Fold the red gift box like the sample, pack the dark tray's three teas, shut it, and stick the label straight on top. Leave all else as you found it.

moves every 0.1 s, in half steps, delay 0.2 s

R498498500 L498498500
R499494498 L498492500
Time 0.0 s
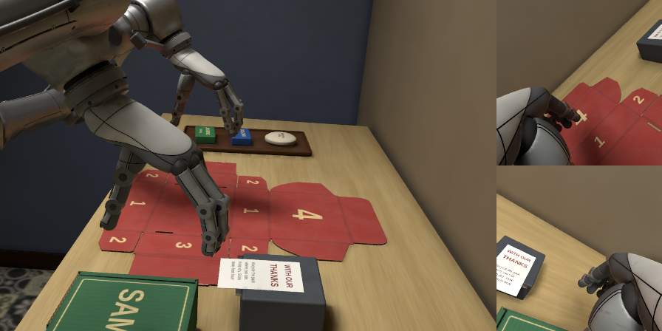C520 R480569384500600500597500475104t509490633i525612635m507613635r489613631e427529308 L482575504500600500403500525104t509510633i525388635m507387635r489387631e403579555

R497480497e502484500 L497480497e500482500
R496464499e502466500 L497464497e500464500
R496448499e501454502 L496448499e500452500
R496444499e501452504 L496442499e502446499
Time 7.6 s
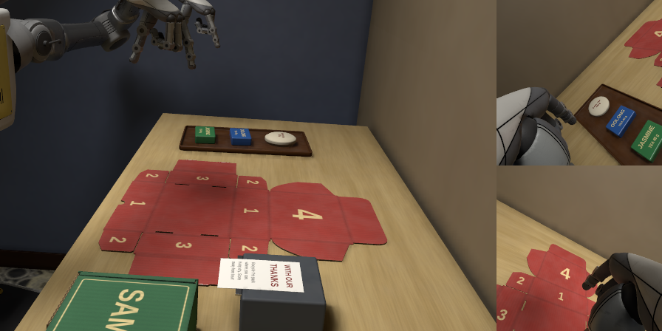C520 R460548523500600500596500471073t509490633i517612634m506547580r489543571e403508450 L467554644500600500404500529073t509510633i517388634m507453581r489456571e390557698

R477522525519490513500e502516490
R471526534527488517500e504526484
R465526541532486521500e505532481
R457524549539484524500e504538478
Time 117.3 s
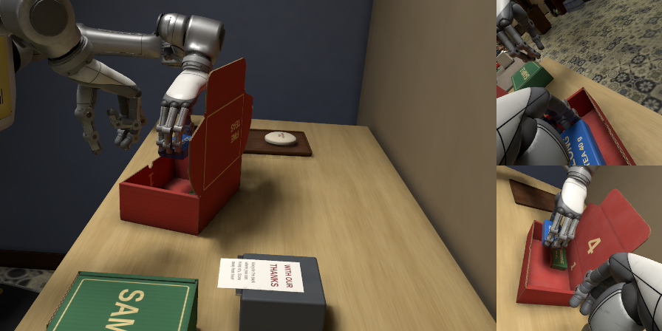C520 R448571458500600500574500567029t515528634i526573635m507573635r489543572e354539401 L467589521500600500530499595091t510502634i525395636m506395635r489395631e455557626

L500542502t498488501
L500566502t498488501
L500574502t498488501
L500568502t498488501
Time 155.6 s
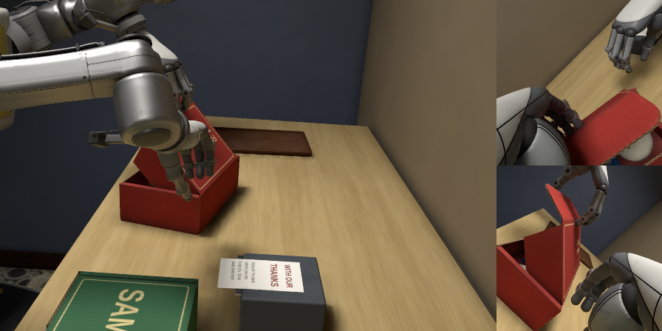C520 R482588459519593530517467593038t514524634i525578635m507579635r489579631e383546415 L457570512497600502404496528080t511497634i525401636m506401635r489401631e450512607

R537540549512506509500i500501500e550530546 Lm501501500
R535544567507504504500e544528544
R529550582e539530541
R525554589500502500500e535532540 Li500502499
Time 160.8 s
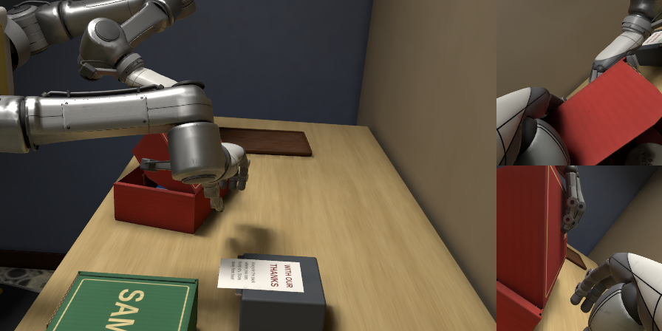C520 R495603482511590541525457587038t514524634i526578635m507578635r489578631e400557430 L467583508529595492408530526076t511498633i525406636m507406635r489407632e454522603

Li499517498m500514498r500515499
L495514505i499508500m500505499r500508499
L497514503i499504501m500502501r500505499
L499512504t501494501i499501501m500498501r500502500
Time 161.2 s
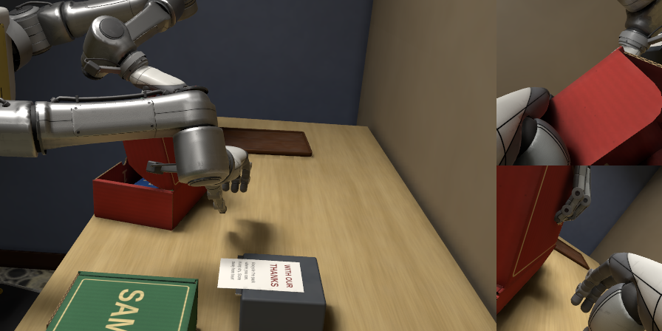C520 R495603483512591541525458587038t514524634i525578635m507578635r489578631e401559431 L468583508523597493406524526058t511494634i525420634m506420633r489420631e454522603

L499510504t501495501i499498501m500495502r500499500
L499508504i500496501m500493502r500497501
L499506504t501496500i500494500m500491501r500495501
L500504502t500497500i500493499m500490500r500494501
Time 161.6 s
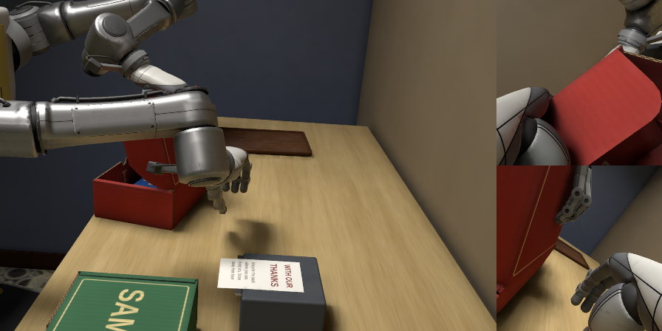C520 R495603483512591541525458587038t514524634i525578635m507578635r489578631e401559431 L468583508520598494406520526063t511494634i524415636m506415635r489417632e454521604

L500502502i500491499m500491500r499489499
L500500502t500498500i501492499r500489499
Lt500499501i501494500r500492499
L500500502
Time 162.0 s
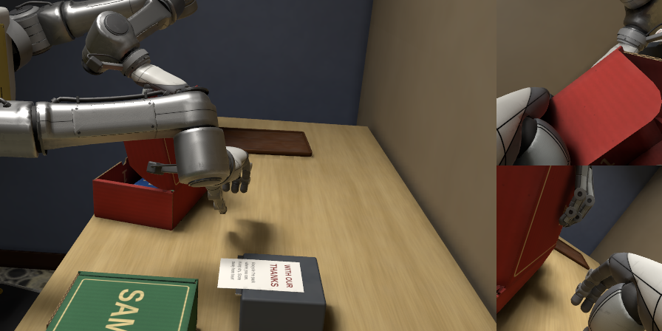C520 R495603483512591541525458587038t514524634i525578635m507578635r489578631e401559431 L467583508518598495405518526073t511494634i524406636m507403635r489407632e453521604

R498498501 Lt500497501i500501500m500501500r500500499
R490486489498498500500 L497496503t500501500i500504500m500504500r500504500
R482468475496494501500 L497490503i500499500m500501500r500499500
R474452463494492500500 L495486503t500487500i499505500m500503499r500502500
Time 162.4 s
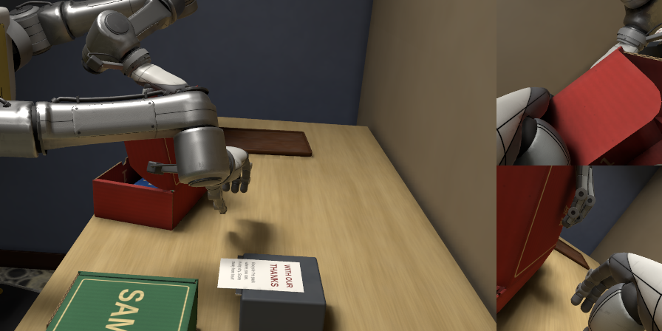C520 R495603483511591541525458587038t514524634i525578635m507578635r489578631e401559431 L467582508517598495405518526077t511496634i525403636m507402636r489402631e453521604

R473450460491492502500 L495484503t501480499i499508500m500504499r500503500
R473450460491492502500 L495484503t500494500i500504500m500502500r500502500
R474452463493492502500e499464496 L495482503t499504500i501502500m500503501r500504500
R475452461493492502500 L491466504t499506500i501501500m500502501r500503500e493478504
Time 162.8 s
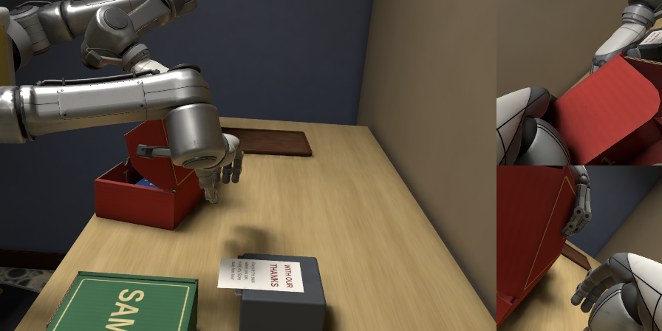C520 R490594475509593537521462590038t514524634i525578635m507578635r489578631e398554427 L467580508517598495405518526063t513486634i524408636m506407635r489405631e453519604

R475450461493492502500 L484448506t500502500i500502500m500503500r500503500e488464505
R475452461492492500500 L478430507m500502500r500501500e484456506
R474454463491490502500 L476424506t500500501i500501500m500501500e482456508
R472452464493490502500 L477420509t499504500i500497500m500497500r500496500
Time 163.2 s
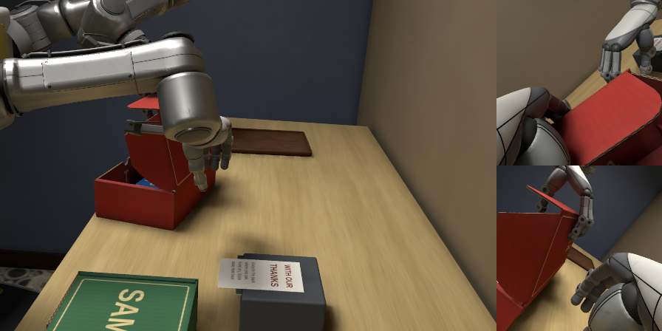C520 R486585466506594533516467593038t514524634i525578635m507578635r489578631e396546425 L464572509517598495405518526069t511493634i525408636m506408636r489408631e451514605

R471450468493490502500 L479422511500502500500t500501500i500499500m500499500r500499500
R470450474494490500500 L482430522500510500500t500503500i500497500m500497500r500497500
R468450479494488500500 L491442537502520500500t500502500i500497500m500496500r500496500
R464450487494486500500 L500456558501532502500t499505500i500494500m500493500r500493500
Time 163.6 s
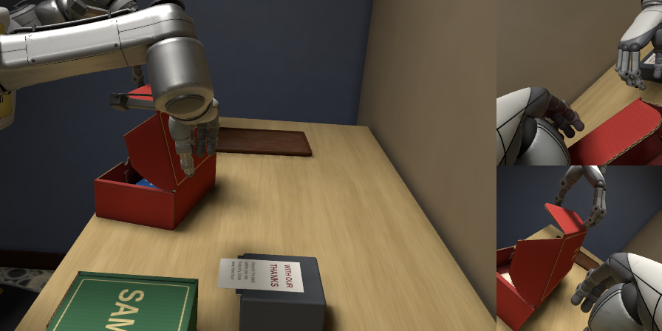C520 R480575458503596528509471595038t514524634i525578635m507578635r489578631e394540424 L460556510517598494405518527072t511495634i525406636m506406636r489406631e447505608

R462450494494486500500 L508470574501544502500t500503500i500497500m500497500r500496500e483514622
R459450500494484500500 L513478586501552502500t499505500i500495500m500495500r500495500
R456450503494482500500 L514482590501554502500
R455448507496482501500 L516484591501556502500t499504500i500495500m500496500r500496500
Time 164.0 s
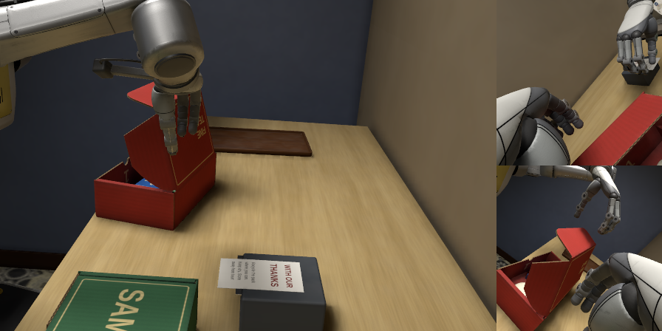C520 R473565455501597524500476597038t514524634i525578635m507578635r489578631e391535422 L460548522514599492415516551082t510499634i525401636m507401636r489400631e444503626

R455448507496482501500e491470502 L518484591501556502500i500499500m500500499r499500500
R452452508496482501500 L517486589501556502500t500498500i500501500r500501500
R452452508496482499500 L516486584502556500500i500502500m500502500r500502500
R454458509495484497500 L512490573503556497500t500498499i500503499m500503500r500503500
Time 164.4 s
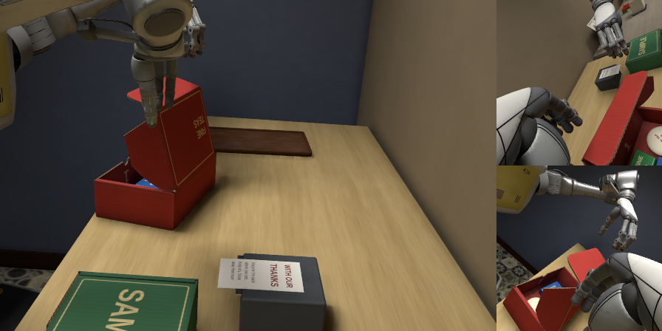C520 R464555456498598521487479597038t514524634i525578635m507578635r489578631e388529421 L464545541509599489442515580090t510504634i525397636m507398635r488397631e435509653

R456468511494486492500 L509494562504554493500t500498499i500503499r500503500
R457482516495490486500 L502502548505552489500t500497500i500505500m500505500r500505500
R457494522495492478500 L495508534504550484500t501495500i500504500r500505500e495512513
R458506526495494472500 L491516520505550479500t501495500i500506500m500505500r500505500
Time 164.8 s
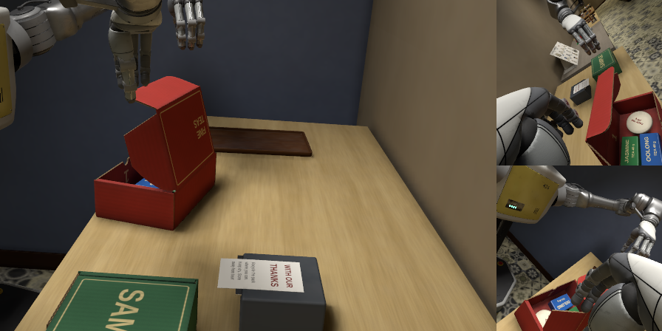C520 R455547458501599516476484596038t514524634i525578635m507578635r489578631e383525418 L466543555509599487478515596083t510500634i525401635m507401635r488400631e426514666

R459516531496496466500 L486520507505548472500t501496500i500505500m500505500r500505500
R461526531497498464500e429506463 L484526498504546470500t501496500i500506500m500505500r500505500
R461530533495500462500 L481528493504546468500t501495500i500505500m500505500r500505500
R460530535495500462500 L481530493502546468500t501492500i500505500m500505500r500505500
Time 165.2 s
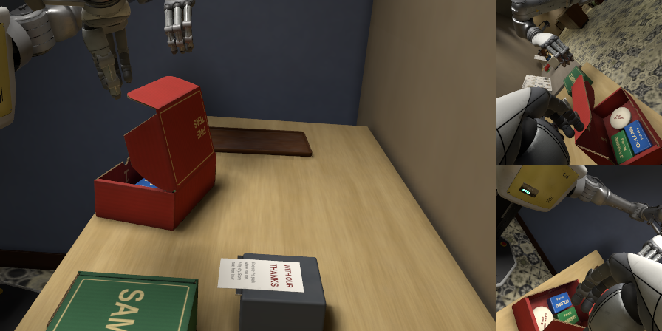C520 R447549463521597513470494595038t514524634i525578635m507578635r489578631e371525411 L465547559521597485515512598070t511494634i525408635m506407635r488407631e425516669

R462532536496500460500 L481528493503546466500t501495500i500505500m500505500r500505500
R464532534496500460500 L481530493502544468500t501494500i500505500m500505500r500505500e507512498
R465532532496498460500 L481530493502544468500t501495500i500505500m500505500r500505500
R471522524497498472500 L483530494502546468500t501493500i500505500m500505500r500505500
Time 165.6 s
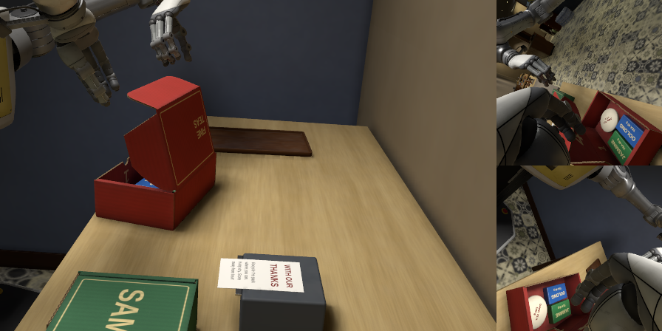C520 R441556470547588509471506595038t514524634i525578635m507578635r489578631e355526404 L462553557537590477548503588057t512487634i525415635m506414635r489414631e426520669

L483528494502546468500t501496500i500504500m500505500r500505500
R497502503501500496500 L488522497502532476500t501496500i500504500m500505500r500504500
Lt501496500m500503500
hold
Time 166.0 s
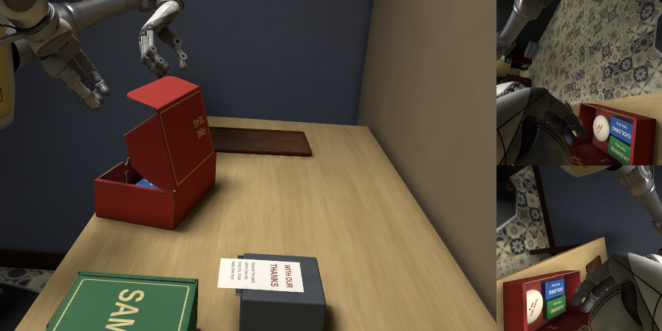C520 R437559474560579507472513595038t514524634i525578635m507578635r489578631e345527401 L459558555548580465572487568044t513480634i525421635m506420635r489420631e427523669

L498498501500500500500t500496500i500502500m500502500
L498498500t500501500i500499500m501500500
Lt500500501m500499500
R516520502500498500500 L511520490i500499500m500499500
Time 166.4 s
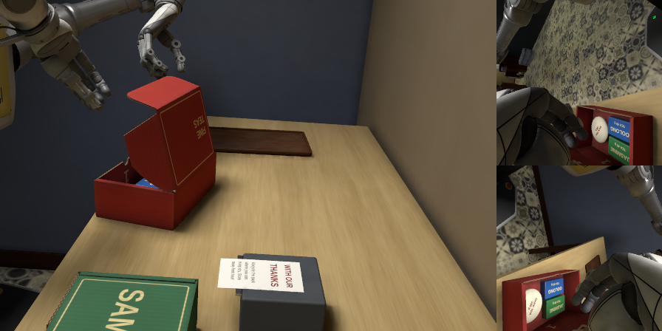C520 R437559474561579507472513595038t514524634i525578635m507578635r489578631e344527401 L459559555549579463574485566037t514476634i525423635m506423635r489421631e428524669

R538548504498494500500 L529550476499498498500t500499500
R555570504498494500500e556534506 L544572466e538532471
R559576503497494497500e556534508 L548576465499498498500t500499499i500501500m500501500r500501500e537532470
R551566503497494497500t500502500i500499500r500499500 L539568469499498498500t500499500
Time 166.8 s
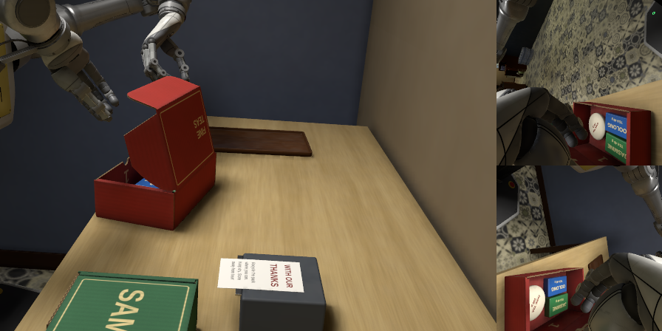C520 R442566475561579509469514594038t514524634i525578635m507578635r489578631e348530401 L463566551549579463573485567038t514476634i525422635m507422635r489421631e430526667

R540554504t500499500i500501500r500500501 L531556475499498498500i500500501
R526536504499498498500t500502500i500497500m500497500r500497500 L521538483t500498500i500502500m500502500r500502500
R516522504t500508499i500495500 L513522489t500494499i500503500
R506508501t502522494i499488497m500494498 L503508495t500499500i500501500m500501500r500501500
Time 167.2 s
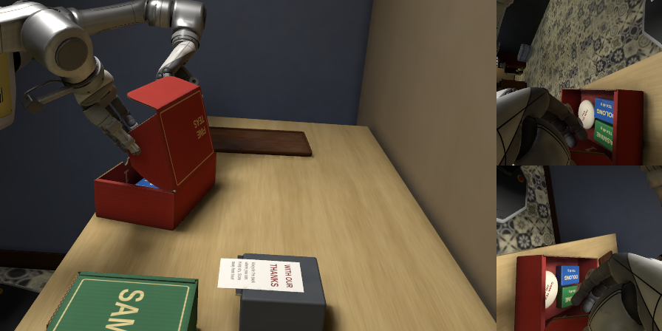C520 R453579475561579509466515593037t514524634i525578635m507577635r489578632e359537403 L471579545550578464572485568036t514475634i525423636m507423635r489423631e437533661

R500502502t500499500i501500500m500499500 Lt500497500i500502500m500501500r500501500
Rt499493502i500504501m500501501 L498500501t500501500i500501500
Rt498490503i501505502
Rt499498501i500501500r500498500 Lt500501500i500501500r500503500
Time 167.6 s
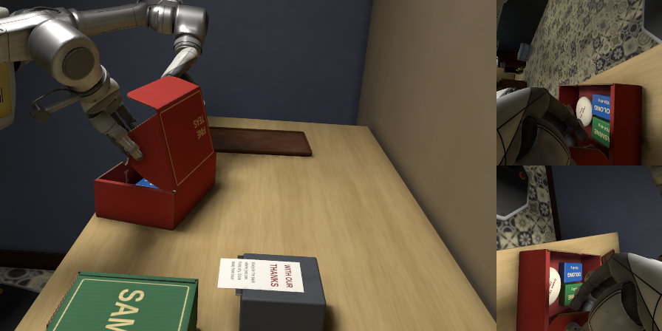C520 R454581476561578509466516593023t516533632i525572634m507573635r489575631e361539403 L473581544551578464572485568030t515472634i525425635m507425635r489424631e439535660

Rt501508498i500494499m500497499 L498498500t501492499i499505499m500502500
Rt500501500i500498500m500498500 Lt500499500i500502500r500501500
Rt500506499i499497499m500498499 Lt500496499i500503499
Rt499496501i500501500m500500501 Lt499503500i500498500
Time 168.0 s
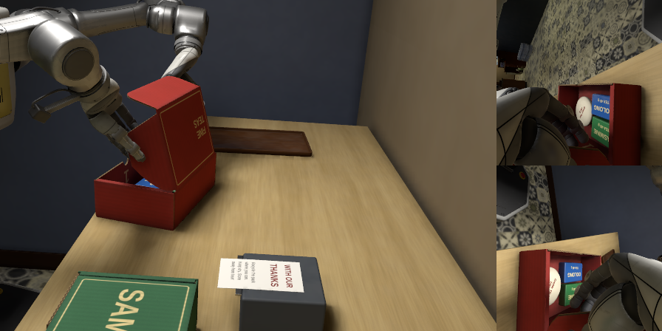C520 R454581475562578509466516593024t516532633i525571635m507573635r489573631e361539403 L473581544551578463572485568025t515469634i524429635m507426635r489427631e439535660

Rt499497501 Li500499500r500501500
Rt499497501m500501500r500497500 Lt500500501i500501501m500503500r500503500
Rt501509498i500496500m500497499 Lt500494499i500503499m500502499
Rt500502500i500500501m500497500r500499500 Lt500501500i500499500m500501500r500501500
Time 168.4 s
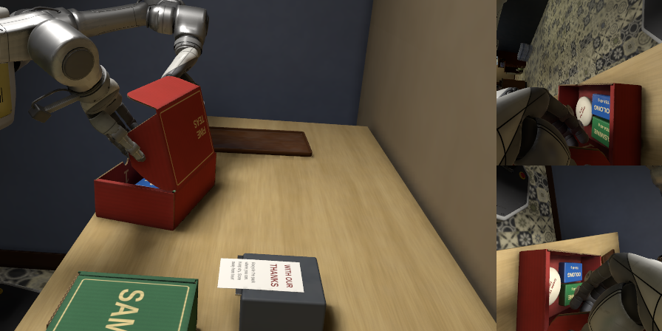C520 R454581475562578509466516593027t515529634i525572635m507573636r489573631e361539403 L473581544551578464572485568027t515471633i525428635m507427635r489427631e439535660

Rt500503500i500499500m500499500r500499500 Lt500500501i500501500m500501500r500501500
Rt501511497i499494498m500496499 Lt500492498i500504499m500502499
Rt500499500i500499500m500499500 Lt500501500i500499500m500499500
Lt499500500i500499500m500499500
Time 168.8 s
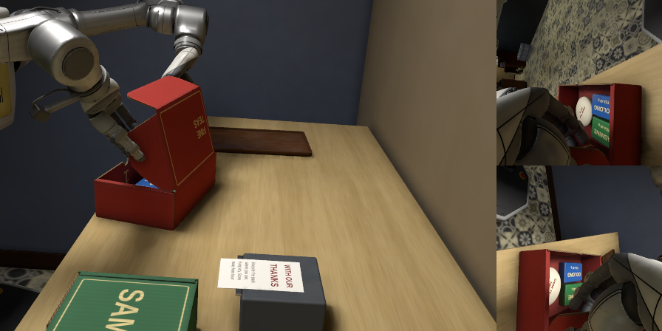C520 R454581475562578509466516593020t516534634i525570635m507570635r489571631e361539403 L473581544551578464572485568023t515469634i525430635m506430635r489430631e439535660

Rt499494502 Lt500491498i499504499m500502500r500502500
Rt499498501r500498500 Lt500501501i500500501m500501501
Rt500507498i500496499m500497499 Lt500501501i501501501m500503501r500502500
Rt500501500i500498500m500498500r500499500 Lt500494498i500503499m500502499
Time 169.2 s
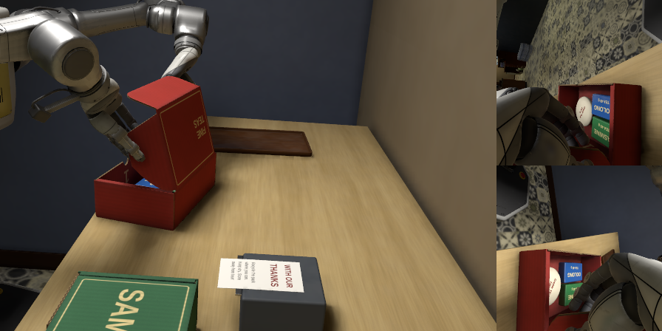C520 R454581475562578509466516593020t516533634i525569635m507569635r489570631e361539403 L473581544551578464572485568014t517462633i524433634m506431634r489431631e439535660

Rt500506498i500497499m500498499r500497500 Lt500502500i501500500m500501500
Rt499496501i500501500m500501500r500500501 Lt500500501i500502501m500503500r500503500
Rt500500501i500498501m500498501r500498500 Lt500497500i500501500m500501500
Rt500508498i499496499m500498500r500498500 Lt500502501i499500500m500500501r500501500
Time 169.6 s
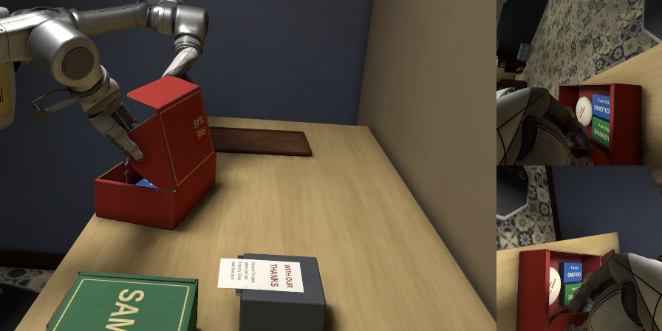C520 R454581475562578509466516593013t516537633i525566635m507567635r489567631e361539403 L473581544551578464572485568014t516463633i525433635m506433635r489432631e439535660

Rt500499500i500501500m500500501r500499500 Lt500501500i500501500m500501500
Rt500499500i501500500m500499500r500499500 Lt501489496i499507498m500504498
Rt500510497i500494498m500496498r500497500 Lt500501500i501500500m500501500
Rt502523492i498486496m499492497 Lt500501502i500501501m500502501r500503500
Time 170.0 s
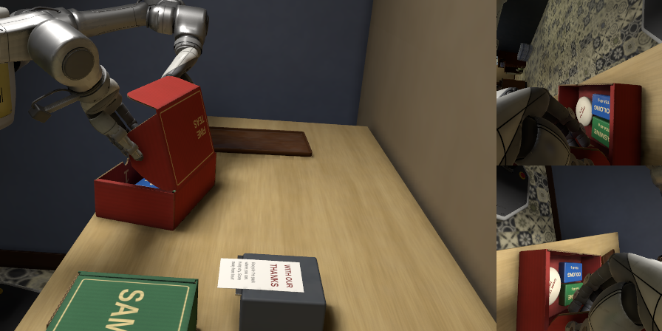C520 R454581475562578509466516593012t517538633i525565635m507566636r489566631e361539403 L473581544551578464572485568013t516463634i525434635m506434635r489434631e439535660

Rt499497501i500501501m500499500 Lt499500500i500501500m500500501
Rt499498501i500501501r500497500 Lt502480493i498512496m500506498
Rt500512495i499493497m500498499 Lt500500501i500501500m500501500
Rt503529486i498484493m500492496r500501500 Lt500494498i500503499m500503499r500504500
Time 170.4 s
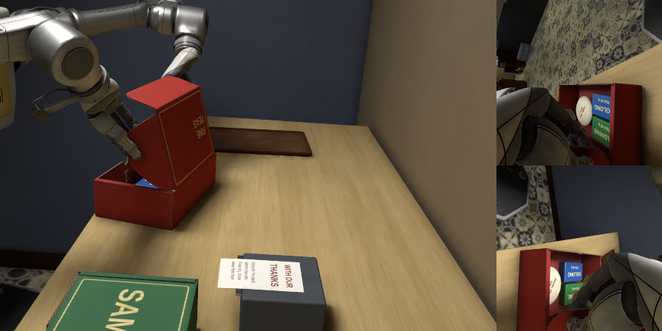C520 R454581475562578509466516593003t517542632i524562635m506562634r489563631e361539403 L473581544551578464572485568005t517459633i524438635m506437635r489437631e439535660

Rt502524489i498487494m500493497r500498500 Lt501487495i499508497m500503498r500505500
Rt501519491i498488495 Lt501489496i499506498
Rt501519492r500497500 Lt500491497m500503499r500503499
Rt503529484i497481491m499492496 Lt502480491i498512495m499506498r500505498
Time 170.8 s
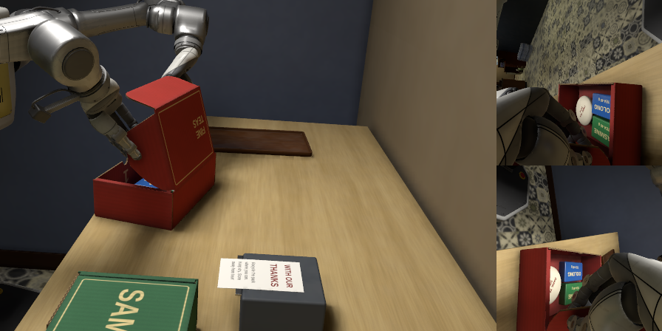C520 R454581475562578509466516593000t518546631i525560634m507560633r489561632e361539403 L473581544551578464572485568000t518455633i524440634m507440634r489440632e439535660

Rt503531483m499491496r500493497 Lt504467482i497519491m499510496r500506497
R504494499502500507500t503532482i496479490m499490496 L504494499502500507500t504466480i497520490
R513488497504500517500t503532482 L513486497504500517500t504466480i499521490m500510495
R519482497506504524500t503532482 L520482495506496524500t504467481
R521482497508508527500t503531482 L520482493506492526500t504467481
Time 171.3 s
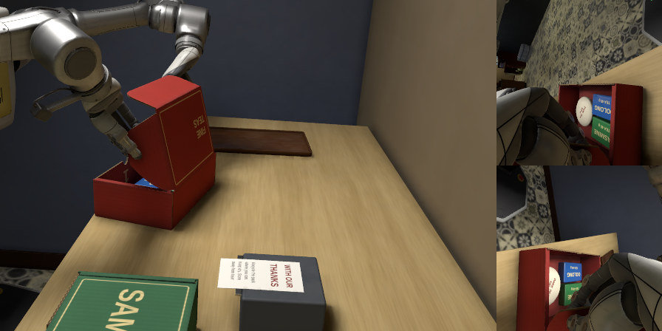C520 R455581475559580510465513593000t518547632i524560634m506560634r489559631e361539404 L473581544548580464573486567000t518454632i523441634m506441634r489441631e439535659

R513486505508520518500t503531482 L511486490503484519500t503467481
R501492513506532508500t503531482e498482501 L497492489500474508500t503467481
R491494518504538499500t503531482r500495498 L486496488498466501500t503467481
R491496520503540497500t503531482 L485496488498464500500t503467481
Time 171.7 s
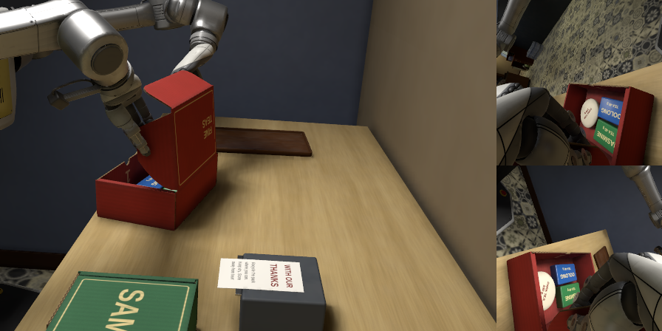C520 R459579476546588510473503596000t518547632i523560634m506559634r489558631e369538407 L477579542537588470569496572000t518454632i523441634m507441634r489441631e443534654

R495498521502542499500t503531482 L487498486498464500500t503467481e496482501
R499498520502542499500t503531482m500490495 L489500485496464499500t503467481e499486496
R499498520503540497500t502531482 L489498485496462499500t503467481e501492494
R501498521503540497500t502531482 L490498483496460501500t503467481
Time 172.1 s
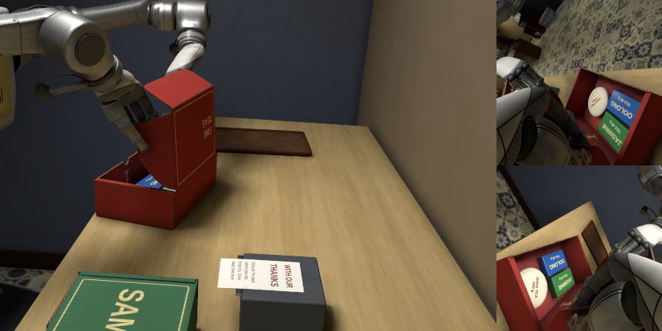C520 R458579479547588498501502600000t518547632i523560634m506559634r489559631e365534406 L474579540543588479549497587000t518454632i523441634m507441634r489441631e442531654

R501498521503540497500t502531482 L490496481496460501500t503467481
R500496523503540497500t502531482 L490498481496460499500t503467481
R497502520502534490500t502531482 L487504484494466492500t503467481
R492510516499526481500t502531482 L484510490492474482500t503467481
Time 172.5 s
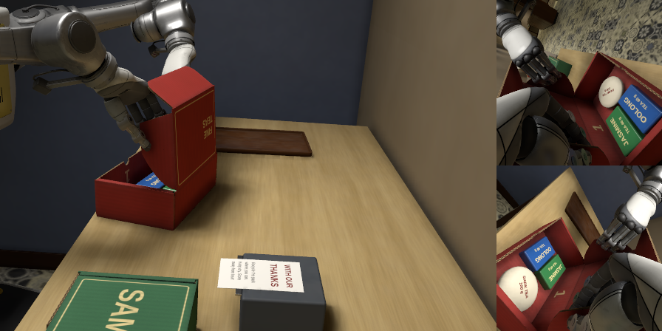C520 R459579483546588486529500596000t518547632i523560634m507559634r489559631e365532406 L473579536546588490523499597000t518454632i523441634m507441634r489441631e443530652

R487520511495514472500t502531483 L484520498490486473500t503467481
R488528507492504465500t502531483 L487528503488496466500t503467481
R492536500491498463500t502531483 L493536504489502462500t502467481
R497540497489494462500t502531482 L499540504491506461500t502467481
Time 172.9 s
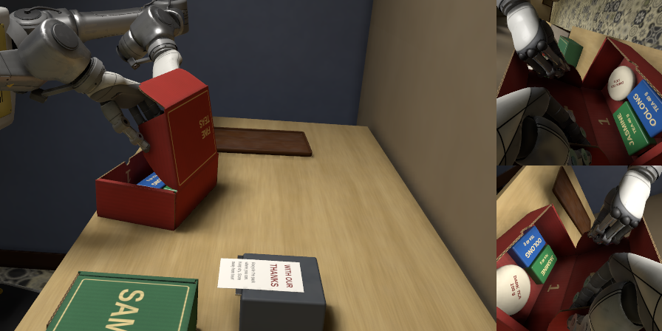C520 R458581485556580477543496590000t518547632i523560634m507559634r489559631e366539405 L471581535559580493508503600000t518454632i523441634m507441634r489441631e445538650

R504542493486490465500t501531483 L509542504493510463500t502467481
R513540489485488469500t501531483 L517540504496512466500t502467481r500505498
R522536487486490474500t501531482 L524536502499510471500t502467481m499509496
R527530484490492481500t501531482 L531530500500508477500t502467481
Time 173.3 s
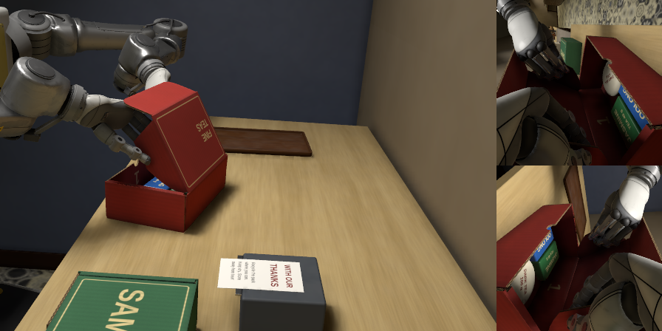C520 R458587485575561475537493593000t518547632i523560634m507559634r489558631e362556403 L472587535577562485514506599000t518454632i523441634m507441634r489441631e444554654

R522520487494494490500t501531482 L525520498500506485500t502467481r500504499
R512510493497498495500t501531482 Lt502467481
Rt501531482 Lt502467481
Rt501531483 Lt502467481
